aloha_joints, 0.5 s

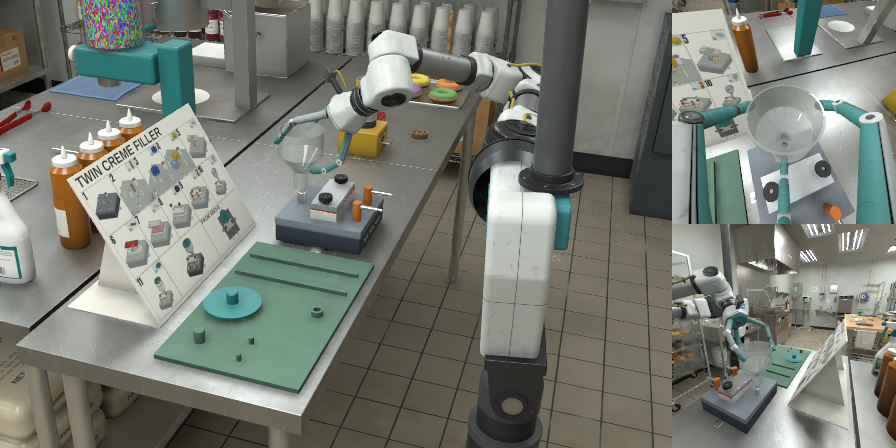R joints 104 100 -77 136 -120 83 0, 466 -469 190, 68 -36 -63, -68 -63 -37, 102, tips 0 -56 199, 50 30 200, -49 29 200. Torso joints 324. Base. Camera 101 1039 808, 16 -87 -46, -98 -20 2
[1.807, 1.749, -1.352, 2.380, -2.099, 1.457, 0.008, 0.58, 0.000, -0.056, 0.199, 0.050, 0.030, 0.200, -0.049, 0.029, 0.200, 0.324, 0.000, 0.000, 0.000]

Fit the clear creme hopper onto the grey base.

[1.786, 1.756, -1.371, 2.385, -2.120, 1.432, 0.021, 0.50, 0.000, -0.045, 0.199, 0.036, 0.021, 0.199, -0.034, 0.020, 0.199, 0.324, 0.000, 0.000, 0.000]
